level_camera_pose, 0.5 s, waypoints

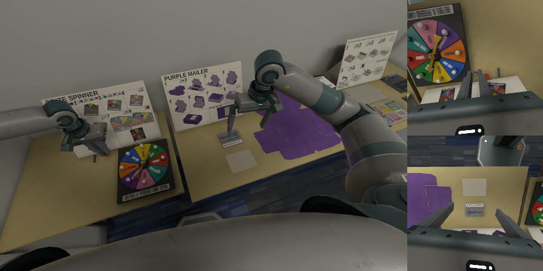R 172 498 371, 0 100 0, -99 0 -17, 128. L -442 619 320, 0 100 1, -96 0 -29, 17. Base. Camera 1518, 0 83 55, 100 0 0
R543625343500600500401500483128 L389655330500600501404500471017 B500500500

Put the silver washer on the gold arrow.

L425655325500600500403500474000
